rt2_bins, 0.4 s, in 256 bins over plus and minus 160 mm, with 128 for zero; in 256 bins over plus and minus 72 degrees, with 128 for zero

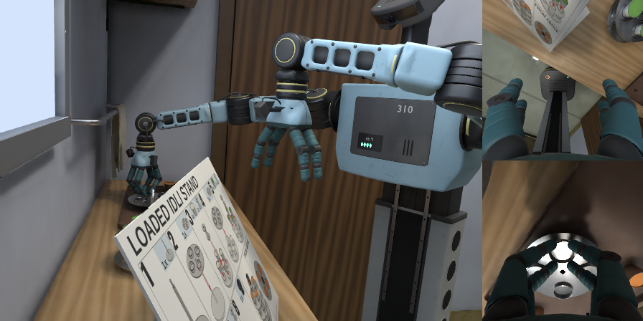R 367 -689 48, 0 0 -100, -98 -18 0, 15, tips 19 -16 129, 19 15 129, -19 14 129, -19 -15 129. L 408 -59 246, 0 0 -100, 0 -100 0, 112, tips 19 66 131, 19 -66 131, -19 -66 131, -19 66 131. Base. Camera 1002 455 386, -67 -72 -17, -74 67 7

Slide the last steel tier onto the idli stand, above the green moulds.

0 166 181 159 128 128 123 255 128 132 126 128 123 124 128 123 124 128 134 124 128 128 128 128 128 128 0 128 128 128 128 128 128 128 128 128 128 128 128 128 128 128
